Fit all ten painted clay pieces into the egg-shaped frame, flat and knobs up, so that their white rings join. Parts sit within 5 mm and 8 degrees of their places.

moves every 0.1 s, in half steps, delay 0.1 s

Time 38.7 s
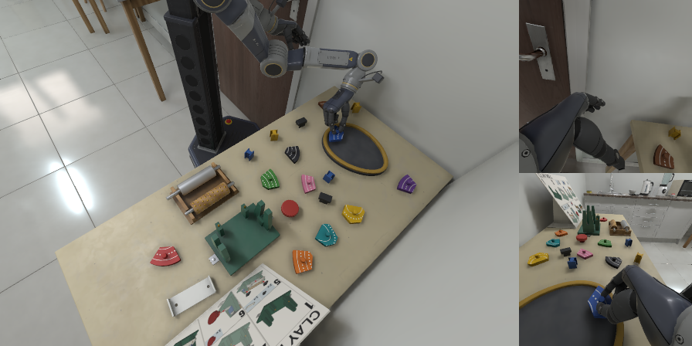C560 R578665394519584449407500464003t515533624i516559626m507544571r491540563l479539557e519630440 L547642477561569462447500415096t515512623i521394624m504394625r487393622l472396602e482643539

R498502499e502498507
R498506499500502500500e503496510
R498510499e504496508
R498512499
R497510501
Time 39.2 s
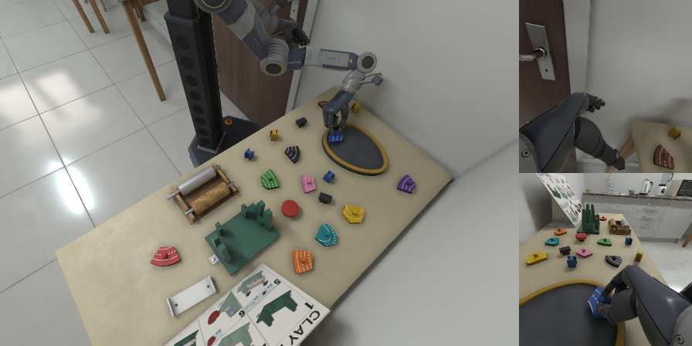C560 R578667394519584449406499465003t515533624i516559626m507544571r491540563l479539557e519629441 L547642477561569462447500415096t515512623i521394624m504394625r487393622l472396602e482643539

R496508501501498498500
R495504502
R495502502
hold
R498500499
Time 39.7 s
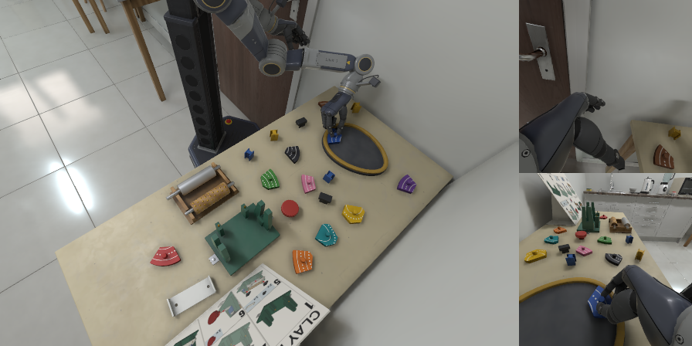C560 R578669394520584449407500464003t515533624i516559626m507544571r491540563l479539557e518630441 L547642477561569462447500415096t515512623i521394624m504394625r487393622l472396602e482643539

hold
hold
Rt501502499i500498499
R498496499t500501500i500499500
R500494500t500499500i500501500
R498490499t500498500i500502500
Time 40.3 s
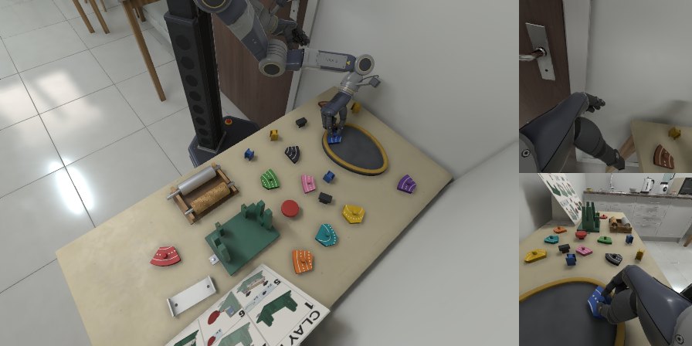C560 R578669394520584449407500464004t516533624i516559626m507544571r491540563l479539557e518630441 L547642477561569462447500415096t515512623i521394624m504394625r487393622l472396602e482643539

R496482499500498500500t500497500i500504500e501496509
R494472492498496499500t500495500i499505500e497498514
R488464466496490499500t500489500i499512500m500500502r500500502l500500501e485512501
R479460438496482499500t500491500l500500502
R472468416494476498500m500500502
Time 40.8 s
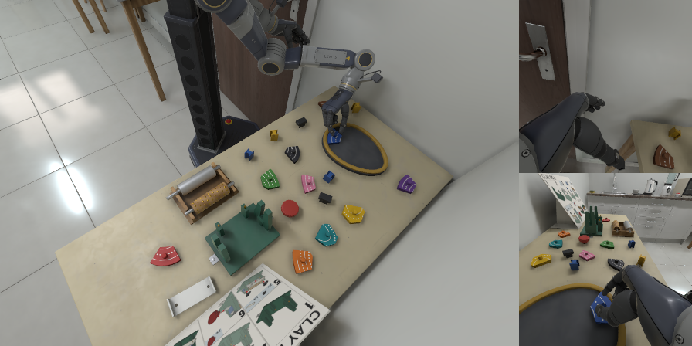C560 R577663391522583449408500460013t515527625i515565626m507544571r491540563l479539557e516631443 L547642477561569462447500415096t515512623i521394624m504394625r487393622l472396602e482643539

R469480405493472496500m500500502r500500502
R468490402491470495500l500500501
R468494402491470495500
R468498402491470495500
R468500402494470494500
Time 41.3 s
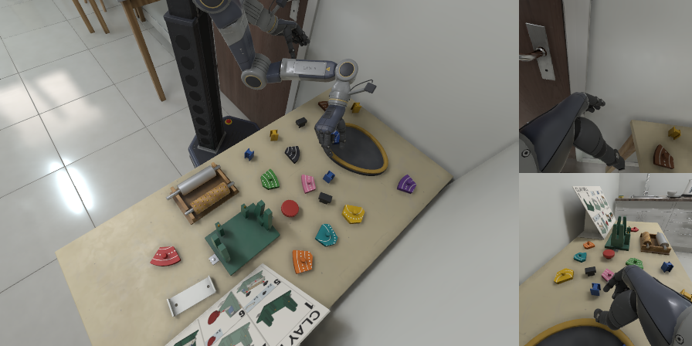C560 R570658365538579453422500438023t515521624i515573626m507544574r491540566l479539559e503640434 L547642476561569462447500415096t515512623i521394624m504394625r487393622l472396602e482643539

R470502403494470494500
R471502401494470492500
R469502400494470492500
R469504400494470492500
R469506400494470492500
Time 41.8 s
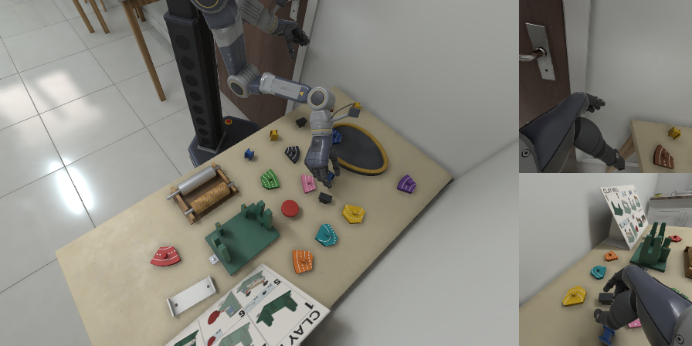C560 R563658337555575462443500418023t515521624i515573626m507544574r491540566l478539559e493644428 L547642476561569462447500415096t515512623i521394624m504394625r487393622l472396602e482643539

R469508400497470490500
R470514403497470490500
R472520408497472490500
R477526426496478492500
R483530445496486494500
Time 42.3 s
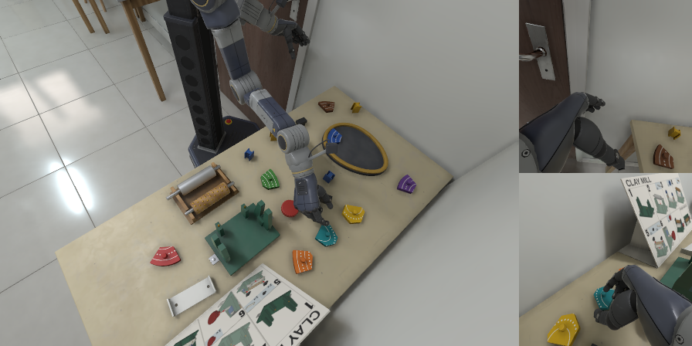C560 R557662310569569478469501405023t515521624i515573626m507544574r491540566l478539559e496642417 L547642476561569462447500415096t515512623i521394624m504394625r487393622l472396602e482643539

R489528471499492496500
R495520490
R500510500
hold
hold
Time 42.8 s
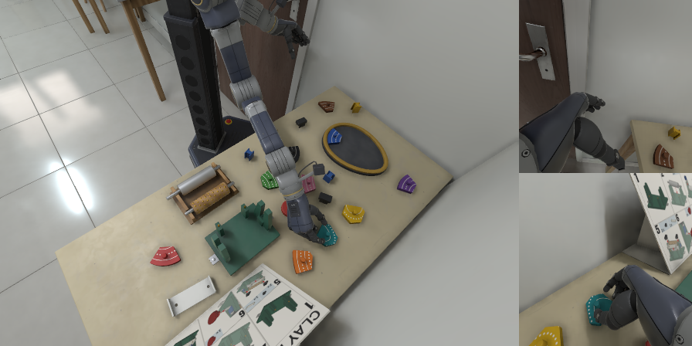C560 R554668302572567483477500403023t515521624i515573626m507544574r491540566l478539559e496641410 L547642476561569462447500415096t515512623i521394624m504394625r487393622l472396602e482643539

hold
hold
hold
R501496503
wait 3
R509508499t500506500i500494500
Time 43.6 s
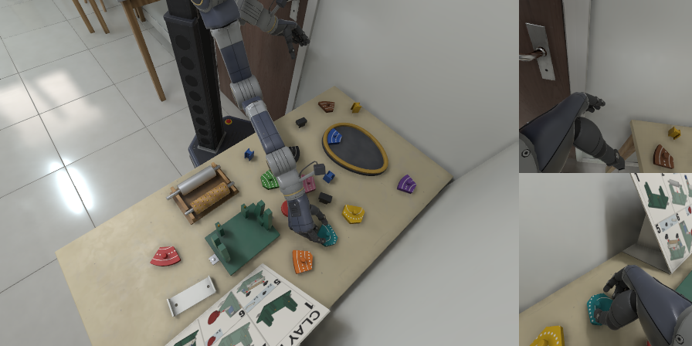C560 R554668302572567483476501403023t515521624i515573626m507544574r491540566l478539559e496641411 L547642476561569462447500415096t515512623i521394624m504394625r487393622l472396602e482643539

R518518498498500499500
R517520500i500494500
R511518499t500505500i501494500
Rt500504500i501494500
R499502502t500504500i501494500
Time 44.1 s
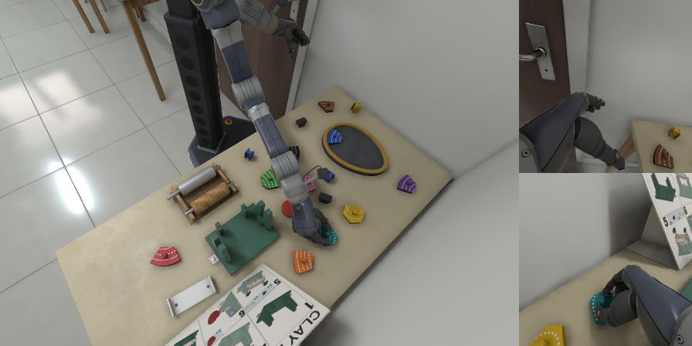C560 R558672302572567482476500403013t515527625i515566626m507544574r491540566l478539559e498640409 L547642476561569462447500415096t515512623i521394624m504394625r487393622l472396602e482643539

Rt499504500i500494500
Rt499504500i500494500
Rt499505500i500494500
Rt499506500i500497500
Rt500503499i501496499
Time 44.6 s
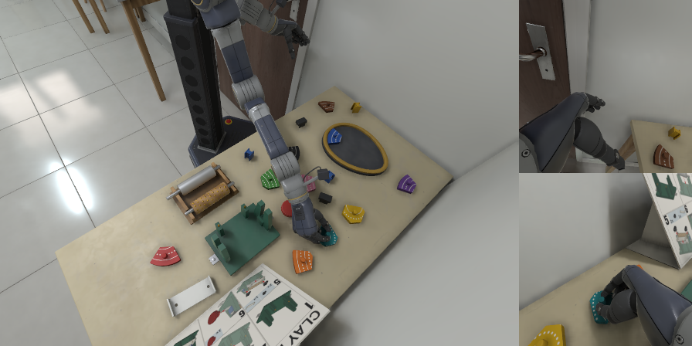C560 R558673302572567482476500403004t516532625i516558626m507544574r491540566l478539559e498640409 L547642476561569462447500415096t515512623i521394624m504394625r487393622l472396602e482643539

Rt499504498i501495498m500500499r499500499l500500499
Rt499503498m500500498r499500498l500500498
Rm500500497r500500497
R499496502l501500498
R499484504
R502468507
R511448523
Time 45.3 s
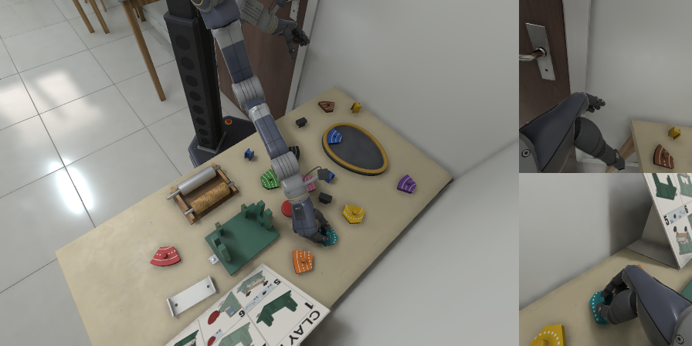C560 R558672302572567482476500403004t515532624i516557626m507544571r490540563l479539557e498640409 L547642476561569462447500415096t515512623i521394624m504394625r487393622l472396602e482643539

R523436544
R534446567500502500500
R544462583
R548476588500502500500t501504499m500500499
R550486589500504500500
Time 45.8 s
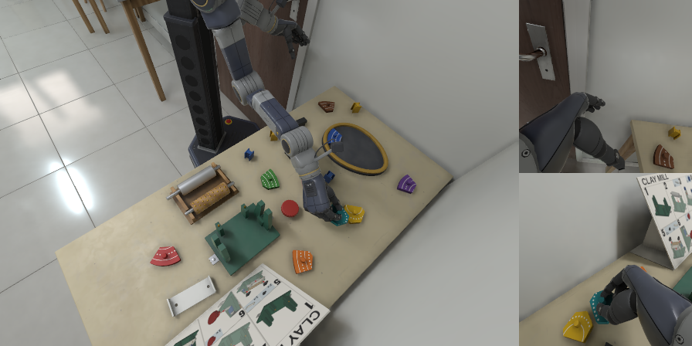C560 R566659316572567482475500403004t515532624i516557626m507544571r490540563l479539557e497642418 L547642476561569462447500415096t515512623i521394624m504394625r487393622l472396602e482643539

R552494590
R551496592500502500500
R549498591
R549500591500502500500
R551498592
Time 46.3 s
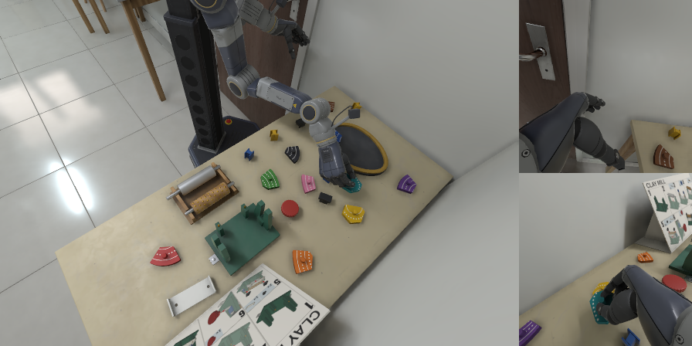C560 R579657341571567479472500404004t515532624i516557626m507544570r490540563l479539557e493644428 L547642476561569462447500415096t515512623i521394624m504394625r487393622l472396602e482643539

R551500592500502500500
R550504589
R548506588503502499500
R545512583
R542518576500502500500
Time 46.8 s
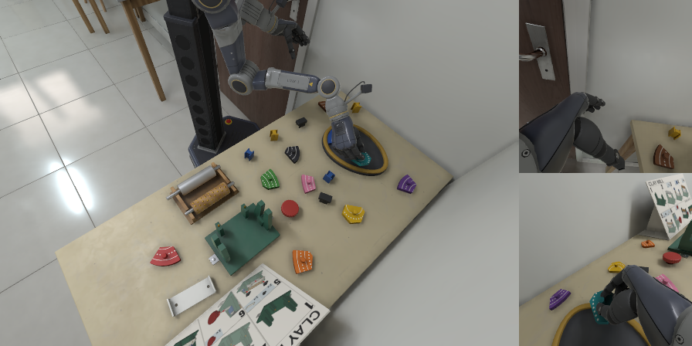C560 R593658366571567478470500405004t515532624i516557626m507544570r490540563l479539557e494644433 L547642476561569462447500415096t515512623i521394624m504394625r487393622l472396602e482643539

R531522557
R520526541
R511524523
R504518508
hold
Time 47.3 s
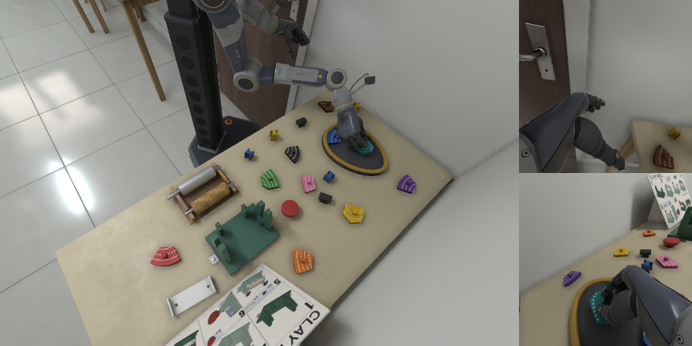C560 R600664380571567477469500405004t515532624i516557626m507544570r490540563l479539557e497642435 L547642477561569462447500415096t515512623i521394624m504394625r487393622l472396602e482643539

hold
R497500501
hold
R497500501500502500500
R500500500500508500500
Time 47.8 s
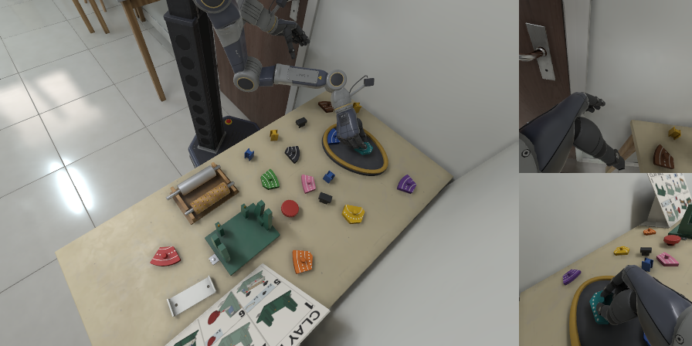C560 R601666380571567477469500405004t515532624i516557626m507544570r490540563l479539557e497643435 L547642477561569462447500415096t515512623i521394624m504394625r487393622l472396602e482643539

R500500500500512500500
R499500502500508500500
R499502502
R499504502
R498508499
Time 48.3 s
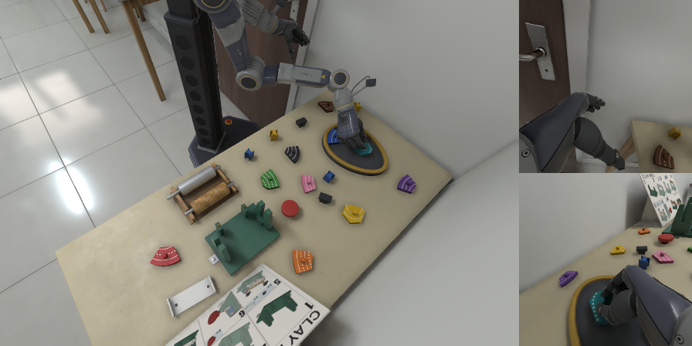C560 R601667380569567473463500407004t515532624i516557626m507544570r490540563l479539557e499642436 L547642477561569462447500415096t515512623i521394624m504394625r487393622l472396602e482643539

R498512499
R497514501
R497510501
R498504499
R498502499500498500500
